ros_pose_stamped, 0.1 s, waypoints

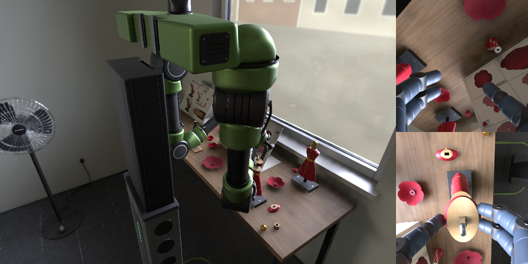R 428 53 1047, -3 -2 -100, -100 -8 3, 40, tips 0 -30 145, 12 28 146, -12 27 146. L 476 279 1032, 13 -11 -99, 64 77 0, 55, tips 0 37 145, 12 -35 147, -12 -35 147. Base. Camera -261 -643 1737, 41 77 -49, 88 -48 -2
right_pose: {position: {x: 0.4279, y: 0.0533, z: 1.0469}, orientation: {x: 0.733, y: -0.680, z: -0.005, w: 0.018}}
right_gripper: {position: 0.0399}
right_thumb: {thumb_x: 0.0000, thumb_y: -0.0297, thumb_z: 0.1448}
right_index: {index_x: 0.0115, index_y: 0.0275, index_z: 0.1463}
right_middle: {middle_x: -0.0115, middle_y: 0.0270, middle_z: 0.1463}
left_pose: {position: {x: 0.4765, y: 0.2795, z: 1.0320}, orientation: {x: 0.341, y: 0.936, z: -0.031, w: 0.081}}
left_gripper: {position: 0.0551}
left_thumb: {thumb_x: 0.0000, thumb_y: 0.0368, thumb_z: 0.1454}
left_index: {index_x: 0.0115, index_y: -0.0354, index_z: 0.1467}
left_middle: {middle_x: -0.0115, middle_y: -0.0353, middle_z: 0.1469}
base: {forward: 0.0000, left: 0.0000, turn_left: 0.000}

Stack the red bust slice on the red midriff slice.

right_pose: {position: {x: 0.4273, y: 0.0531, z: 1.0185}, orientation: {x: 0.733, y: -0.681, z: -0.010, w: 0.011}}
right_gripper: {position: 0.0249}
right_thumb: {thumb_x: 0.0000, thumb_y: -0.0168, thumb_z: 0.1418}
right_index: {index_x: 0.0115, index_y: 0.0169, index_z: 0.1443}
right_middle: {middle_x: -0.0115, middle_y: 0.0171, middle_z: 0.1444}
left_pose: {position: {x: 0.4766, y: 0.2799, z: 1.0318}, orientation: {x: 0.349, y: 0.933, z: -0.031, w: 0.081}}
left_gripper: {position: 0.0554}
left_thumb: {thumb_x: 0.0000, thumb_y: 0.0366, thumb_z: 0.1457}
left_index: {index_x: 0.0115, index_y: -0.0349, index_z: 0.1467}
left_middle: {middle_x: -0.0115, middle_y: -0.0348, middle_z: 0.1470}
base: {forward: 0.0002, left: -0.0004, turn_left: 0.000}
